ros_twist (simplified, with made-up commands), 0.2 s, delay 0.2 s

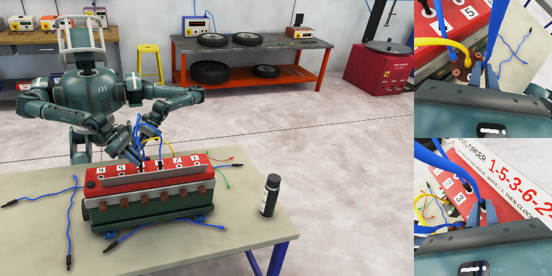R 588 181 274, 36 62 -69, 86 -51 -1, 13. L 433 184 223, 41 -60 -69, -80 -60 4, 11. Base. Camera 1485 161 954, -80 26 -54, 28 96 5

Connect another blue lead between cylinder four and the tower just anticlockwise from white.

right_twist: {linear: {x: 0.002, y: -0.003, z: -0.004}, angular: {x: 0.00, y: 0.00, z: 0.00}}
right_gripper: {position: 0.000}
left_twist: {linear: {x: 0.002, y: 0.001, z: 0.002}, angular: {x: 0.00, y: 0.00, z: 0.00}}
left_gripper: {position: 0.000}
cmd_vel: {linear: {x: 0.000, y: 0.000}, angular: {z: 0.00}}
